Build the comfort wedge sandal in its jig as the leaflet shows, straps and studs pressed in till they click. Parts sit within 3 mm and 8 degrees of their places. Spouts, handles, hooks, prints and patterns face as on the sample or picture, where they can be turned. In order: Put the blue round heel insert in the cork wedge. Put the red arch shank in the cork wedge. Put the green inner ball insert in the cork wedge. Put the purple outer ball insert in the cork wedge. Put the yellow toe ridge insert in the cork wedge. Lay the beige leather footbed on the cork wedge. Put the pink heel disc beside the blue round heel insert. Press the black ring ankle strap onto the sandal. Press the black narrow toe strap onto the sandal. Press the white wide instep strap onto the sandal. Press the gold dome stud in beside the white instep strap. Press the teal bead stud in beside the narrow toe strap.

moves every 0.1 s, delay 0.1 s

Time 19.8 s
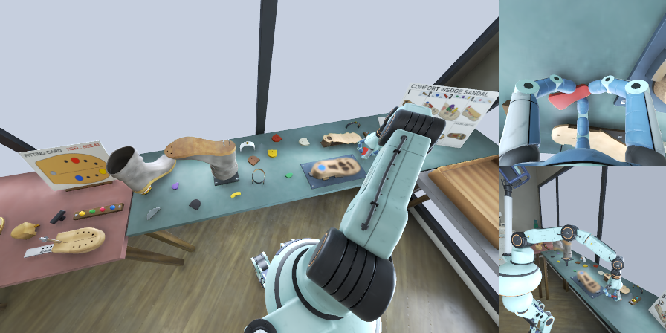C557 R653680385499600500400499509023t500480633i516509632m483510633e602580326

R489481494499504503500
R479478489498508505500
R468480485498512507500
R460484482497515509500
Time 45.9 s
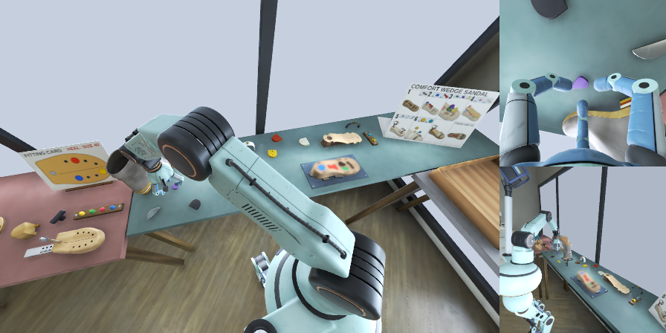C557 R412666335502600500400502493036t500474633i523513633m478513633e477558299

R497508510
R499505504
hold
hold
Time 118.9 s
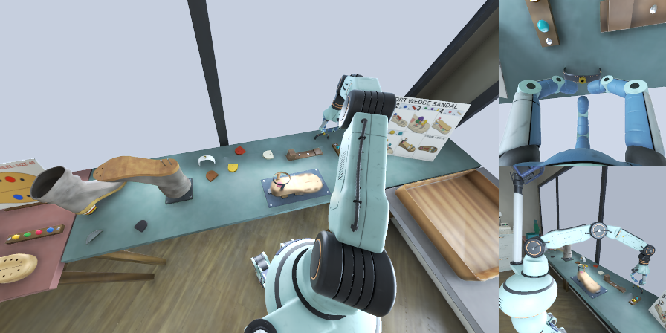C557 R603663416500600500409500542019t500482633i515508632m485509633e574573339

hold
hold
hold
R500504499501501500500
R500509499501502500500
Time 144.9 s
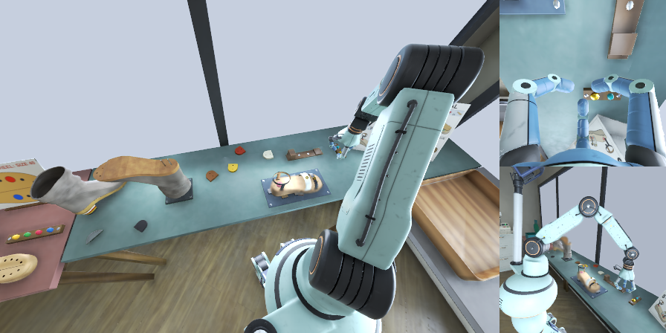C557 R611664378499600499530501595030t500477632i520511633m480512632e576544322

R520515516
R512512510
R505509505
hold
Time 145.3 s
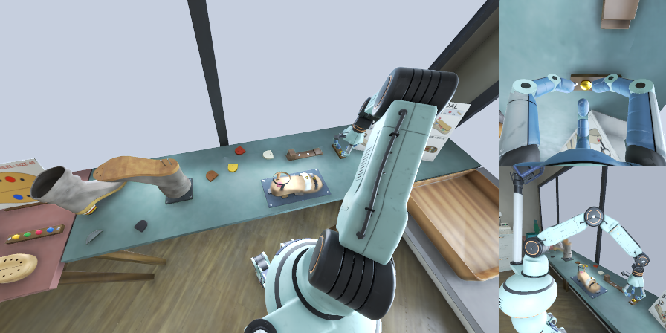C557 R620670385500600499530501595030t500477632i520511633m480512632e582555327

R500502500
hold
hold
hold
R502504502
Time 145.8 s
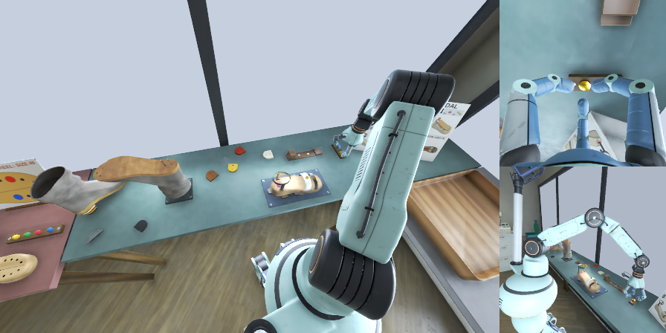C557 R620671385500600500530500595030t500477632i520511633m480512632e583556328

R504509503
R504512503
R503513503
R501511501
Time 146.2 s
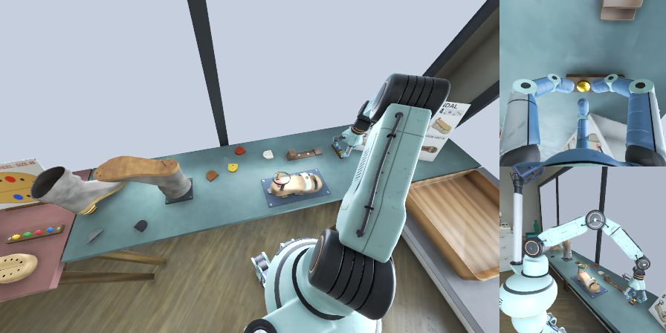C557 R622674386500600500530500595030t500477632i520511633m480512632e584559329

R500507500
R500504500
hold
hold
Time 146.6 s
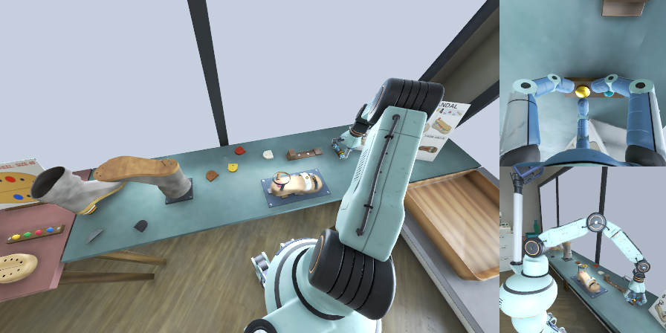C557 R622677387500600500530500595030t500477632i520511632m480512632e585561330

R500499500t500505500i496498500m504497500
R500498500
R500498500t500505500i496498500m504497500
Rt500503500i496498500m504498500
Rt500503500i496498500m504498500
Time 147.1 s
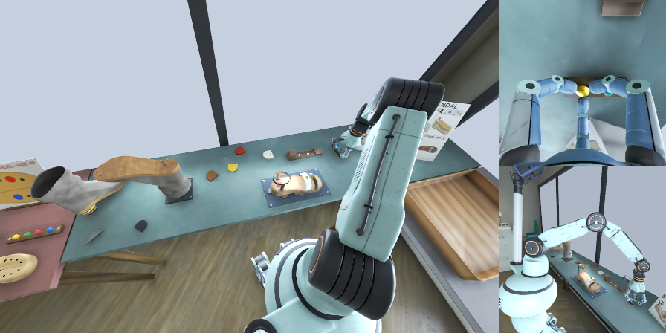C557 R622677387500600500530500595021t500482632i516509632m484509633e584561329

Rt500503500i496498500m504498500
Rt500499500i499500500m501499499
Rt500502498i496498497m505497496
hold
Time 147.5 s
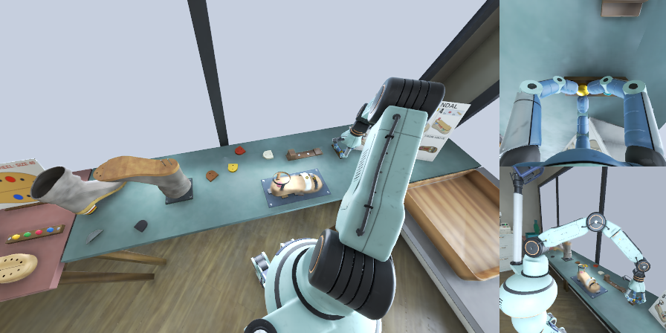C557 R622677387500600500530500595017t500483633i514508633m486508633e584561329

Rt500504498i496497497
R500499500i495497497
R499494500t500505498i495496497m505496497
R497488498t500505497i494496496m506496496
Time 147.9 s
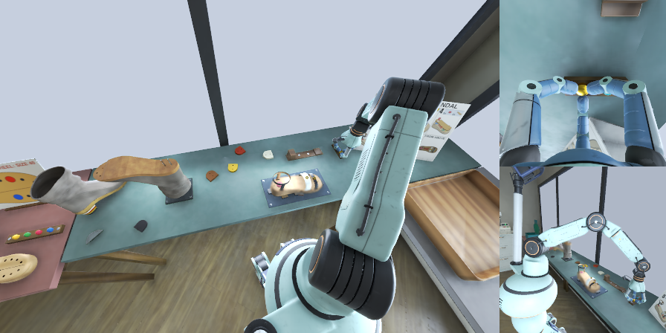C557 R622676387500600500530500595016t500484632i513508632m487508632e584560329

R489480491
R479476483t500506496i493495495m508495495
R468477475
R460481468t500507495i491495494m509494494
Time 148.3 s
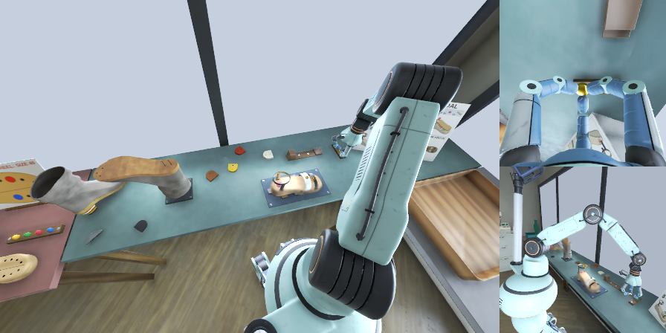C557 R615668382500600500530500595015t500484632i513507632m487508632e580551326

R455483464500500500500
R454484464t500509495i490494493m510493493
R454485464
R454486464500501501500t500509494i488493492m511492492
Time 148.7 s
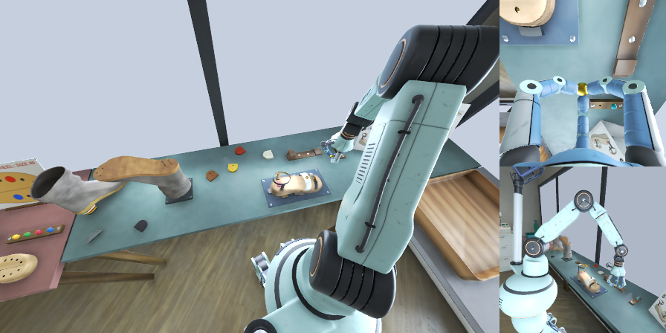C557 R593660364501600501530499595015t500484633i513508632m487508632e566531314

R454487464
R454488464
R458490467
R463492471
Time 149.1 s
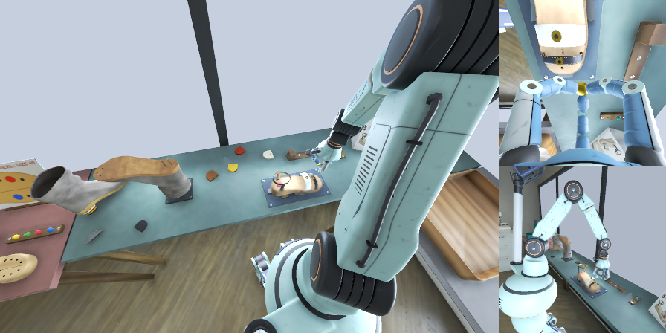C557 R576655351501600502531498595015t500484633i513508632m487508633e557522305

R471497477500500500500
R478501482
R485503489
R492504494
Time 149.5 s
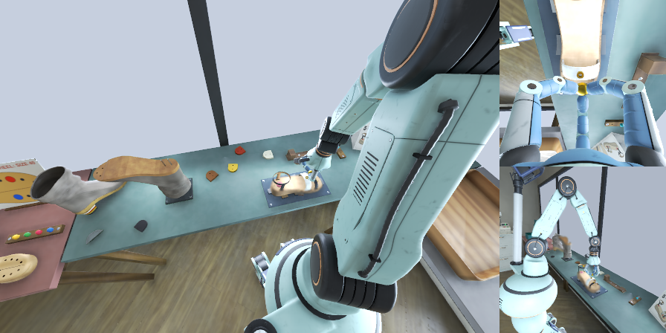C557 R564654341501600502531498595015t500484633i513508632m487508633e550517298

R497503498
hold
hold
Rt500510493i489492492m512492491
hold
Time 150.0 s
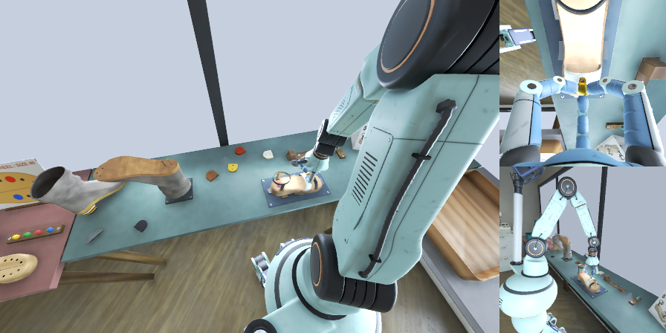C557 R563655341501600502531498595015t500484633i513508632m487508633e549517298

hold
hold
R500505500
R500510500
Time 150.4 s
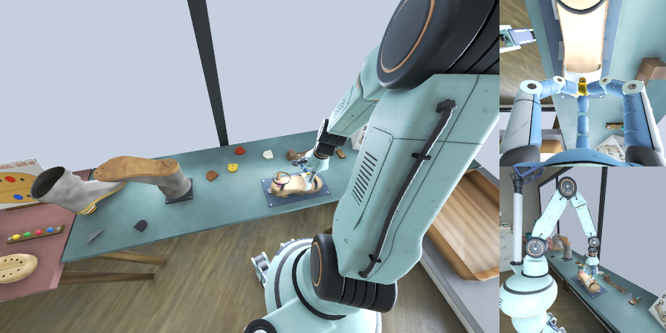C557 R563655341501600502531498595015t500484633i513508632m487508633e549517298

R500511501500499500500
R501509501
R500507500
R500506500
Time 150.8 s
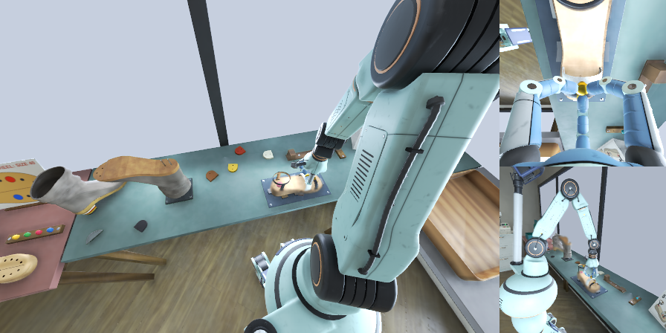C557 R563659341501600502530498595015t500484633i513508632m487508633e550519302

hold
hold
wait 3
R500506500t500514490i484488486m516488486
R500510500t500516488i481487483m519487483
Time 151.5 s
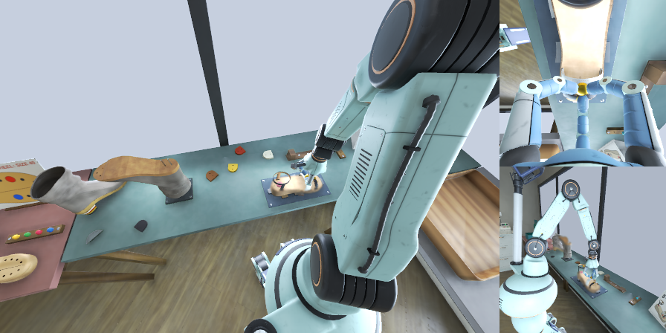C557 R563660341501600502530498595015t500484632i513508632m487508632e550520303

R500513500t500516489i480488482m521488482
R500515499
R500514500i480488483
R500514500
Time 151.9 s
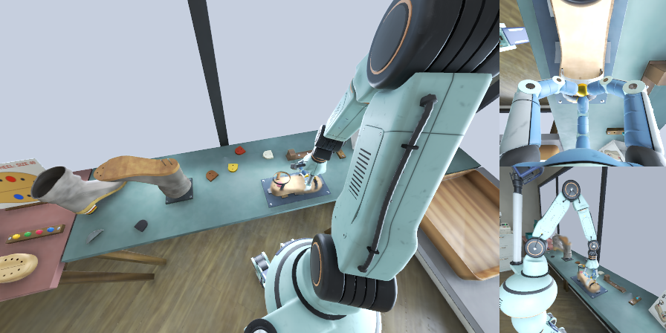C557 R563661341501600502530498595016t500483630i514508631m486508631e551521304

hold
hold
R500508500
R500502500
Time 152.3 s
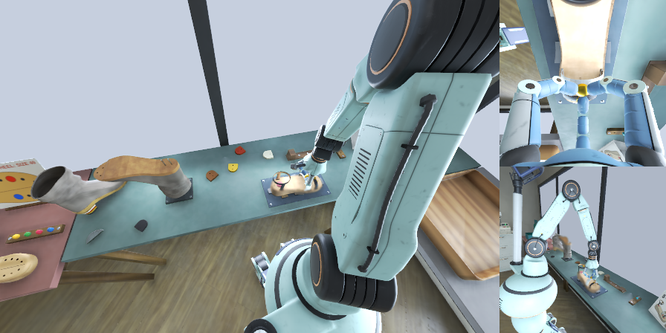C557 R563661341501600502530498595016t500483630i514508630m487508631e551521304

R500498500
R499495500
hold
R500497500
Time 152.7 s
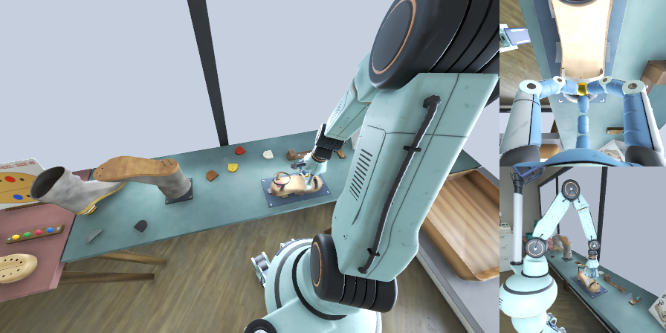C557 R563660341501600502530498595015t500484632i514507632m487508632e550520302

hold
hold
hold
R500502500t500509495i488494492m511493492
R500504500t500500499i499500500m501500500
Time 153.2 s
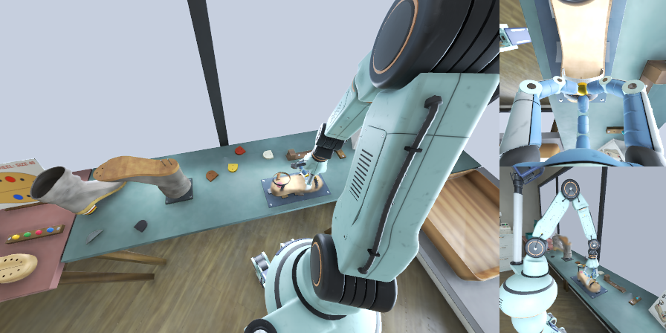C557 R563660341501600502530498595015t500484633i514507632m487508632e550520302

R500503500t500498500i502501500m498501500
Rt500495500i504502500m496502500
Rt500495500i505503500m494503500
R500499500
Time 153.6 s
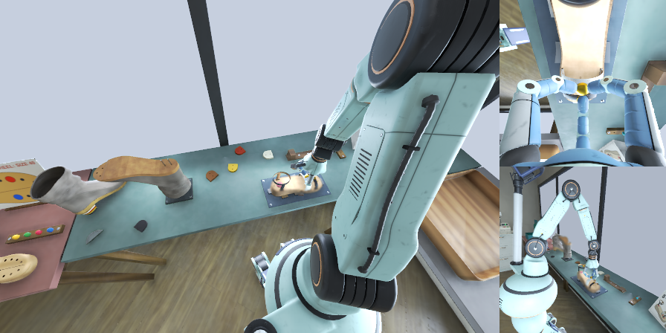C557 R563661341501600502530498595021t500481633i516509632m485509633e550520303

R500493500
R500487500
R500486500
R500489499
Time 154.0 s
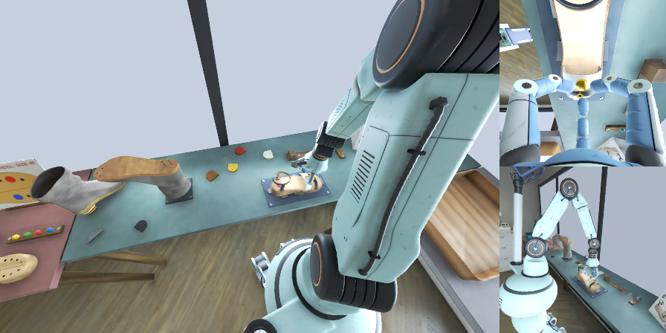C557 R563657341501600502530498595027t500478632i519510633m481511633e550518300

R500493500
R500498500
hold
hold
R501493501t500501500i499500500m501499500
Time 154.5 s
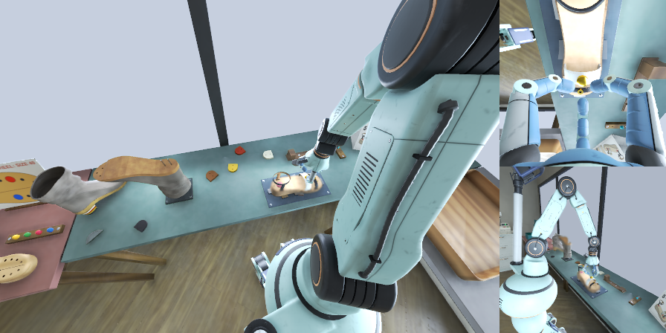C557 R563654341501600502530498595027t500478632i519510633m481511633e549517298

R503487503t500503499i496498498m503498498
R512487512t500501500i499500500m500499500
R522492522t500502500i497499499m503498499
R533500532t500500501i501501501m500500501
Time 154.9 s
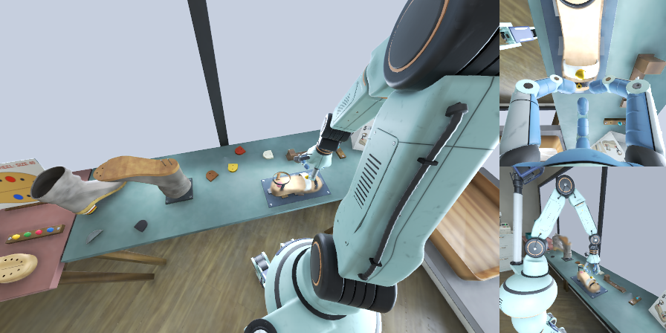C557 R565650343501600502530498595023t500480632i516509632m483510632e550516296

R540508539499500500500
R543512543
R544514544500500500500
R545516544
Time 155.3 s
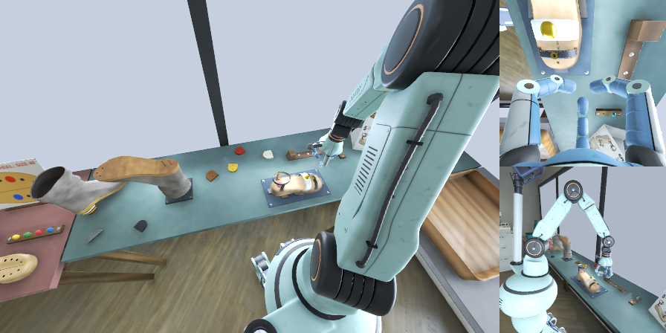C557 R581652359500600501530500595023t500480633i517510632m483510633e558524307

R545517544
R545517544
R544517543
R541517540500500499500
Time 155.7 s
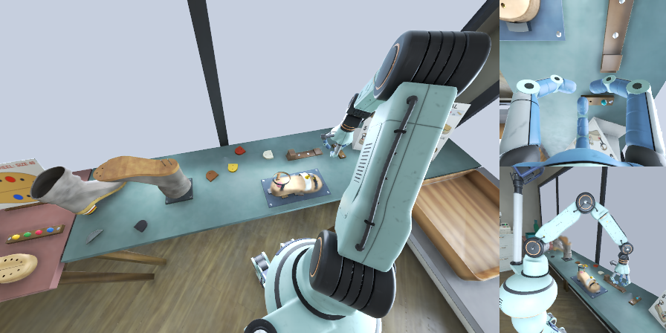C557 R601659378500600500530500595024t500480633i517510633m483510633e570539320

R536517535
R527517528
R520516521
R512514513
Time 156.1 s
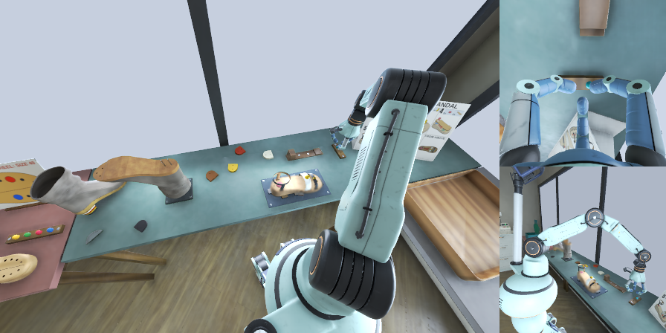C557 R617666393500600499530501595024t500480633i517510633m483510633e580557329

R506510507501500500500
R502505502
R500502500
hold
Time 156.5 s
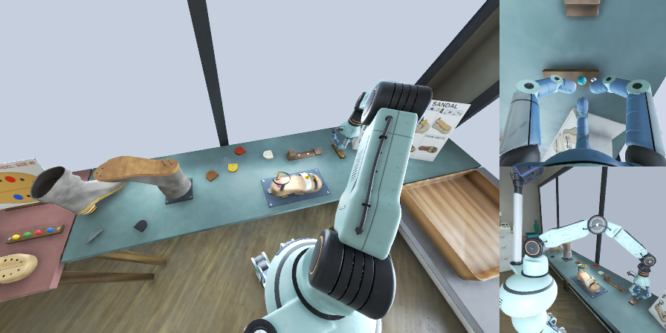C557 R620671397500600500530500595024t500480633i517510633m483510633e583564332

hold
hold
R499505499
R499510499
R499513499
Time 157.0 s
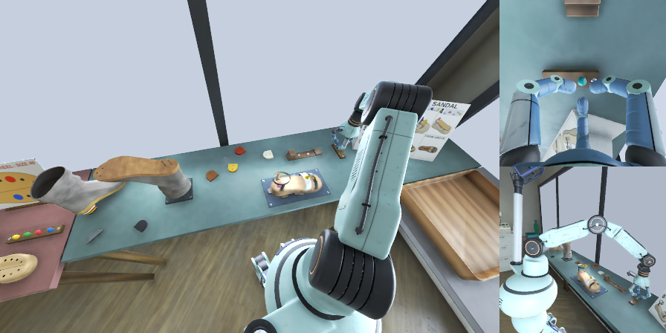C557 R620672396500600500530500595024t500480633i517510633m483510633e583564332

R499512500
R499510500
R500507500
R500504500
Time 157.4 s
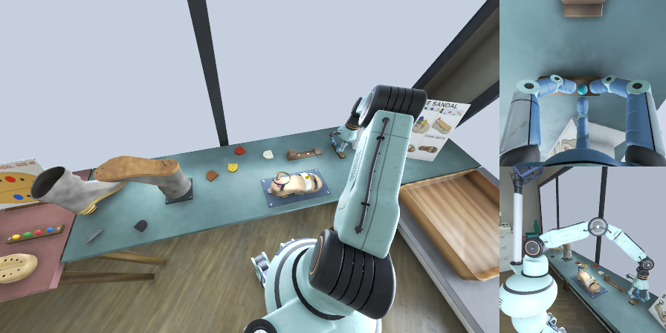C557 R620677396500600500530500595024t500480633i517510633m483510633e583567333

hold
hold
R500499500t500505500i496497500m504498500
R500497500
Rt500505500i496497500m504498500
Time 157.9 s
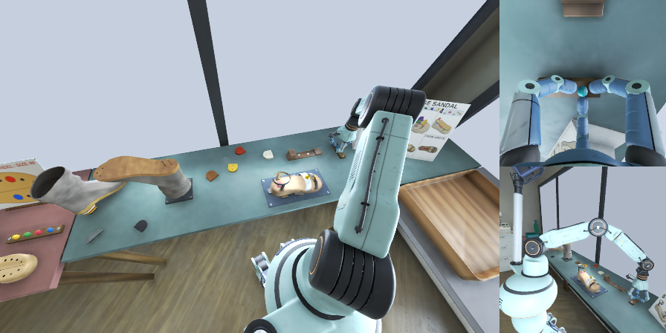C557 R620677396500600500530500595020t500483633i516509633m484509633e583567333

Rt500504500i496498500m504498500
Rt500504500i496498500m504498500
Rt500504500i496498500m504498500
Rt500499500i498499500m500500499
Rt500503497i495498496m505497496
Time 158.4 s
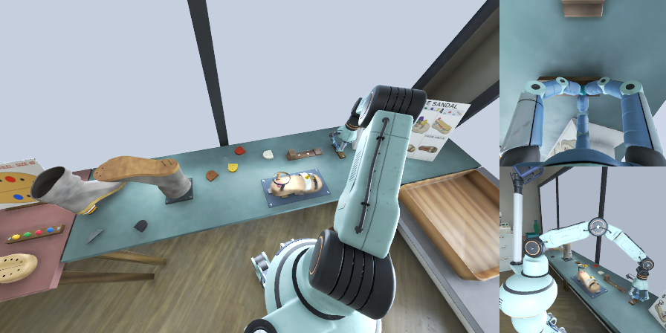C557 R620676396500600500530500595010t500488633i511506633m488507633e583567333

hold
Rt500504498i495497497
R500499499t500505497i495496496m506496496
R500493499m507496496
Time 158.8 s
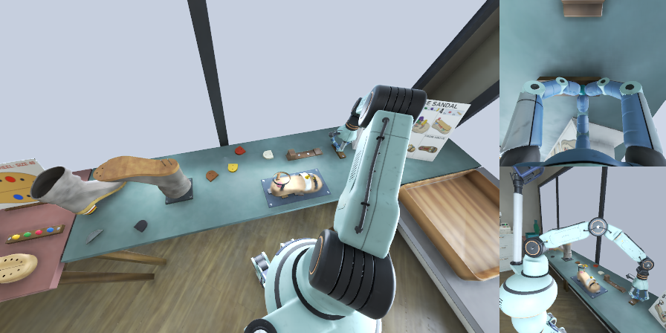C557 R620676396500600500530500595010t500487633i511506632m489507632e583567333

R497485497t500506496i493495495m507495495
R488479486
R478476474t500507496i492495494m509495494
R468478463
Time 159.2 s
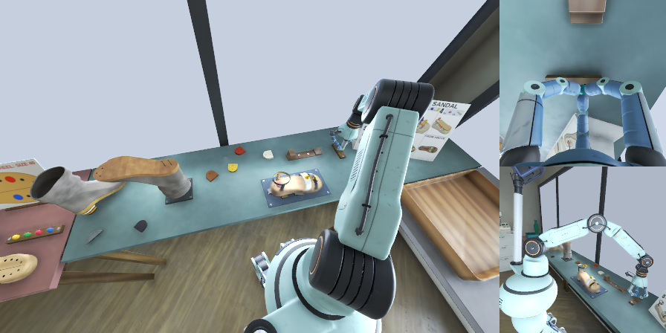C557 R617671393500600500530500595010t500487633i511506633m489507633e581560330

R461482455t500508495i491494493m510494493
R458485451500500500500t500509494i490493492m511493492
R458486451i489493492
R457487450t500510493i488493491m512492491
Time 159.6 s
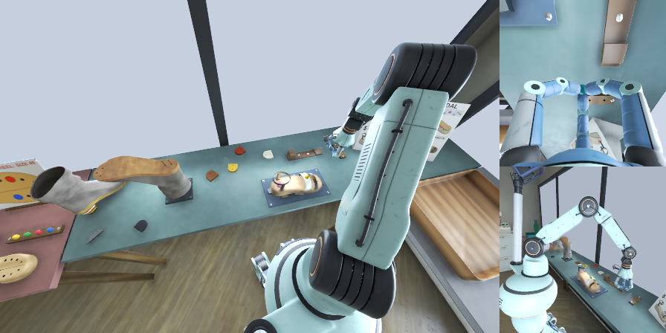C557 R602663376501600501530499595010t500487633i511506633m489507633e571539321

R457488451i488492490
R460489454
R464492459
R470496466500500501500
